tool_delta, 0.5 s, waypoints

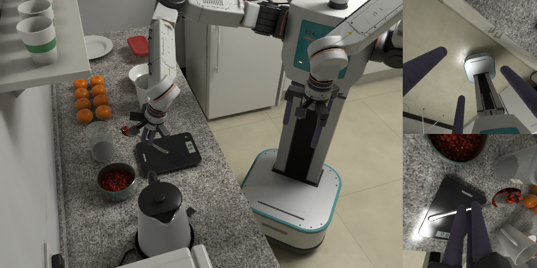R -183 905 923, -29 95 12, -95 -27 -14, 14. L 313 736 799, 0 100 0, -89 0 45, 116. Camera 1027, 0 69 72, 100 0 0

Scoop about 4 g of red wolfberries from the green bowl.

R372474488504495515486 L500500500500500500500
